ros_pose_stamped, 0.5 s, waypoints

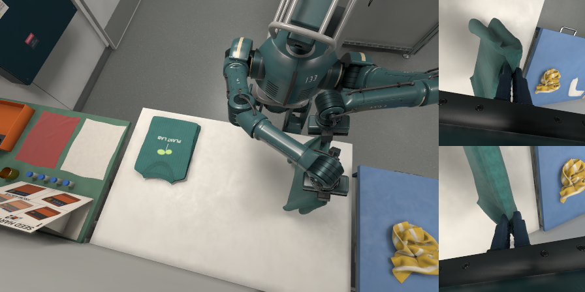R 505 151 1190, 0 35 -94, -1 94 35, 8. L 321 148 1189, 0 35 -94, 0 94 35, 5. Base. Camera 672 -107 1886, -33 -14 -93, -23 97 -6
right_pose: {position: {x: 0.5051, y: 0.1508, z: 1.1897}, orientation: {x: -0.002, y: 0.984, z: 0.179, w: 0.002}}
right_gripper: {position: 0.0076}
left_pose: {position: {x: 0.3206, y: 0.1482, z: 1.1886}, orientation: {x: -0.001, y: 0.984, z: 0.176, w: 0.000}}
left_gripper: {position: 0.0050}
base: {forward: 0.0000, left: 0.0000, turn_left: 0.000}

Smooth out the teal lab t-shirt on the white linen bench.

right_pose: {position: {x: 0.5052, y: 0.1508, z: 1.1898}, orientation: {x: -0.002, y: 0.984, z: 0.180, w: 0.002}}
right_gripper: {position: 0.0052}
left_pose: {position: {x: 0.3203, y: 0.1482, z: 1.1889}, orientation: {x: -0.001, y: 0.984, z: 0.177, w: 0.000}}
left_gripper: {position: 0.0000}
